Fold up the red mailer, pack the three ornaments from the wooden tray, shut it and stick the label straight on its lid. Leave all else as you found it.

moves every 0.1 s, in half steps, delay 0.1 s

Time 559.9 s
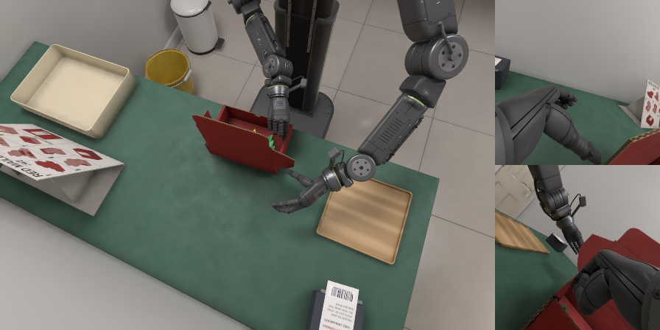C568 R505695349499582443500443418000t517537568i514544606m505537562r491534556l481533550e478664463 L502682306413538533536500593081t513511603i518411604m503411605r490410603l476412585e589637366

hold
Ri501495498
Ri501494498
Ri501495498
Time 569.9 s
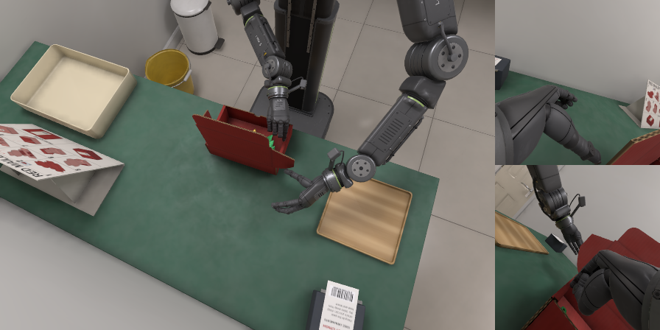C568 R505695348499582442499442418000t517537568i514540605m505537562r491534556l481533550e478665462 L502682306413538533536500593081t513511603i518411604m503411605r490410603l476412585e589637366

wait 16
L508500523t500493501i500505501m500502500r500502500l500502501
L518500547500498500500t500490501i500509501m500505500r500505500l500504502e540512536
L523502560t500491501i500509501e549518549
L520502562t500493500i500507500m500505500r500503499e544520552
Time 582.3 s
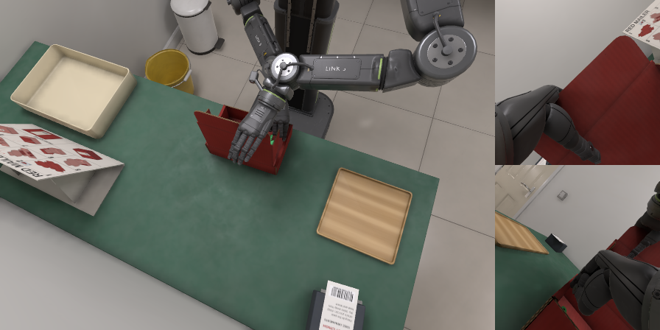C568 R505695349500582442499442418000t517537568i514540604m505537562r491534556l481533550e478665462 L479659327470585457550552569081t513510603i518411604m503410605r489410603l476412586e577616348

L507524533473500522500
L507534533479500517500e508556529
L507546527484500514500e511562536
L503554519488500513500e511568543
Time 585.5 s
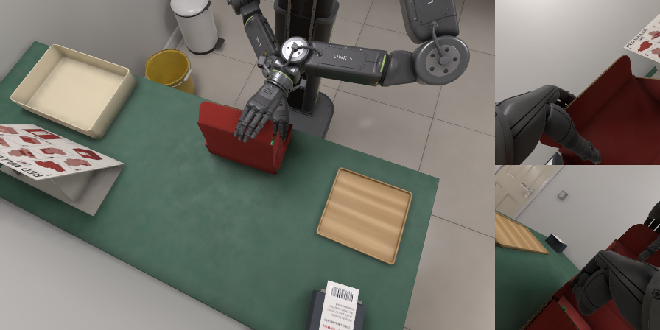C568 R505695349500582442499442418000t517537568i514540604m505537562r491534556l481533550e478665462 L483655339464580452548560564081t513510603i518411604m503410605r489410603l476412586e583626354

R498472499e464504486 L493438531535518470500
R498460508504500499500 L489438530536518468500
R479456523512498493500i500499500 L475444522533514472500
R458462538527496487500i499507504 L453452505532510474500e433432465
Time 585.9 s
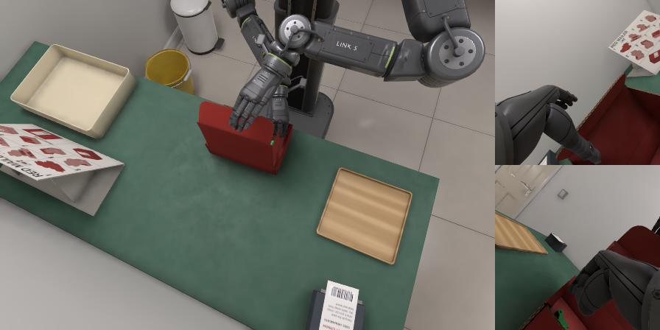C568 R505692348499583444499444417000t517537568i517527598m505537562r491534556l481533550e473665461 L482646343474592470562540568081t513510603i518411604m503410605r489410603l476412586e580616349

R440472550536494481500i498511505 L422466482529502477500e404420463
R435476554543492479500i499505502 L395478458527494478500e379402466
R432478556546490477500i499506502 L386490447522486481500e369406478
R432476556546490477500i499502501 L391502445517478484500e367416492
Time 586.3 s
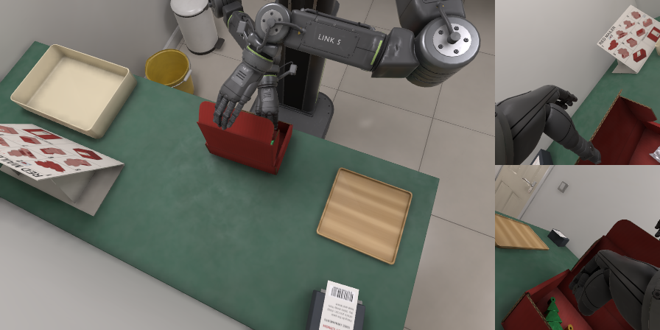C568 R497687355507590458497458409000t517537568i515537603m505537562r491534556l481533550e460666461 L473640342486598486568519571081t513510603i518411604m503410605r489410603l476412586e567604343

R432476558546490477500 L412522451511468491500e381438504
R430478557544490475500 L435538457504462495500e397454511
R422484549541492472500i500501500 L462536471500468500500e433476510
R412490540536496467500i500501500
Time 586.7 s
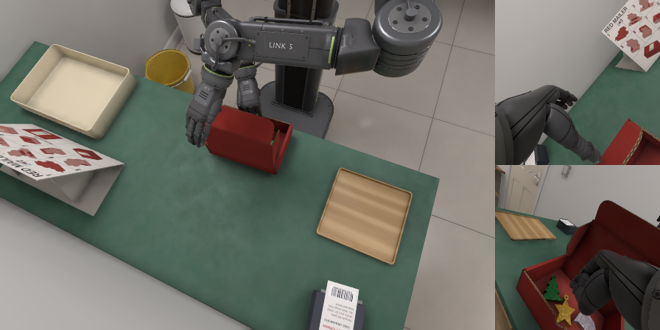C568 R487684364521596481497481402000t517537568i515540604m505537562r491534556l481533550e445663461 L457643334495600494558508581081t513510603i518411604m503410605r489410603l476412586e548593343

R402494533534500462500
R397498527530502459500
R393500526528504458500i500501501
R392500524526504458500
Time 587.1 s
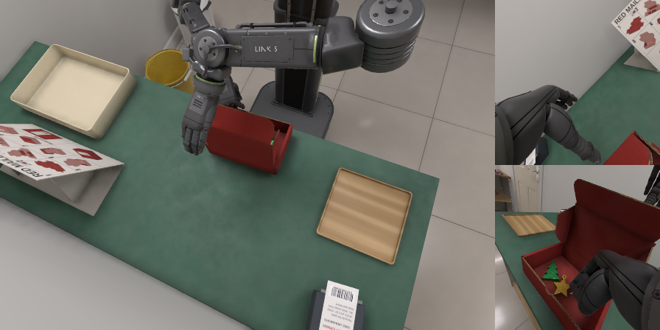C568 R473683371539592500497501400000t517537568i515538604m505537562r491534556l481533550e431657464 L455646331495600493551509586081t513510603i518411604m503410605r489410603l476412586e544591343

R392500524526504458500
R394500522526506458500
R400502518520508458500
R409506508511512461500
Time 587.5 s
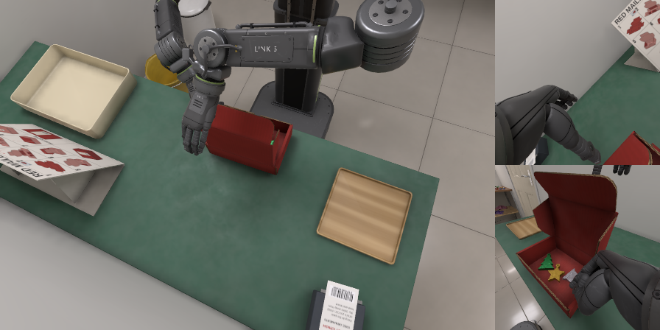C568 R457683375559580511497516401000t517537568i515539604m505537562r491534556l481533550e420650467 L455646332495600493551509586081t513510603i518411604m503410605r489410603l476412586e544591343

R421512492497518466500
R433518479485526471500
R442522469478532475500
R445526466473536478500
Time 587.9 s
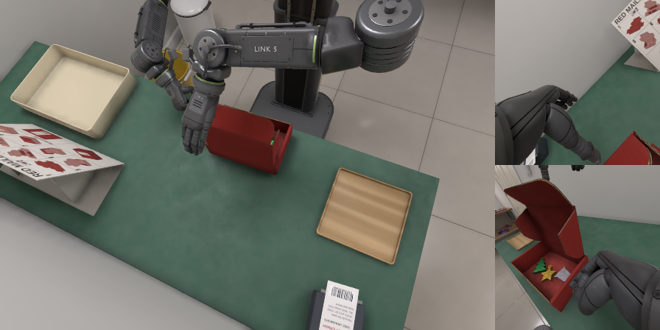C568 R443684374575566507493519402000t517537568i515540604m505537562r491534556l481533550e418649469 L455646332495600493551509586081t513510603i518411604m503410605r489410603l476412586e544591343

R448526465470536479500
R450528463472536480500
R460532451476532483500
R472536436480528484500
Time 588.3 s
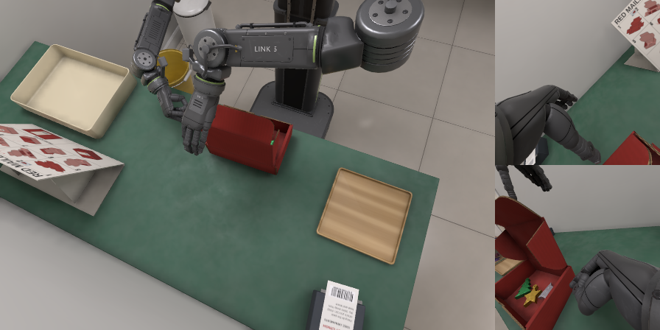C568 R435688368582555484476506403000t517537568i515540604m505537562r491534556l481533550e424653469 L455646332495600493551509586081t513510603i518411604m503410605r489410603l476412586e544591343

R491540412
R511544395493510496500
R532540395
R547534407
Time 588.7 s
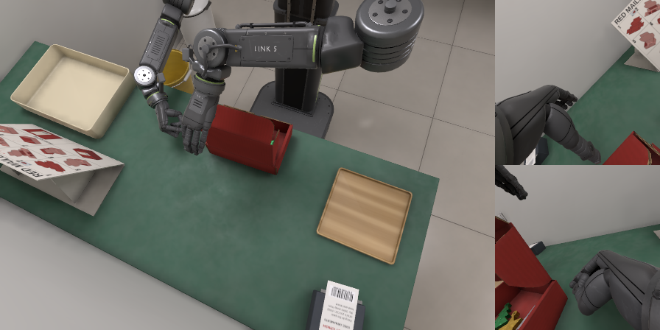C568 R431694356583547469465500406000t517537568i515540604m505537562r491534556l481533550e430657458 L455646332495600492551509586081t513510603i518411604m503410605r489410603l476412586e544591343

R559524431
R564516456
R558510479
R549506497
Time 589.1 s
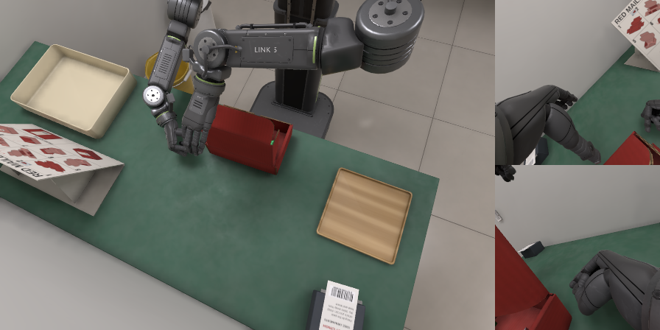C568 R438699343583547469465500406000t517537568i515540604m505537562r491534556l481533550e435657445 L455646331495600493551509586081t513510603i518411604m503410605r489410603l476412586e544591343

R535504510
R524500519
hold
R507498512
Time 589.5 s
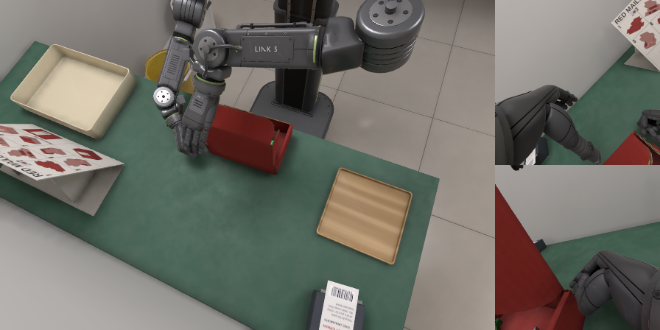C568 R444700343582547469465500406000t517537568i515540604m505537562r491534556l481533550e438659447 L455646331495600493551509586081t513510603i518411604m503410605r489410603l476412586e544591343

hold
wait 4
R504498501 L503498503
L503496503
L503496503
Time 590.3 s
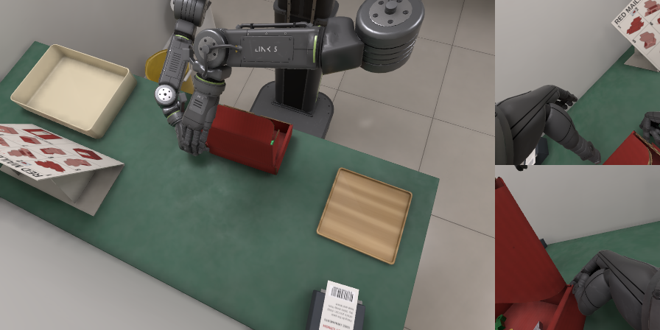C568 R445700344582547469465500406000t517537568i515540604m505537562r491534556l481533550e438659448 L455646332495600493551509586081t513510603i518411604m503410605r489410603l476412586e544591343

hold
hold
L508504517e498486499
L514508533e496478501
L517512544e496472501
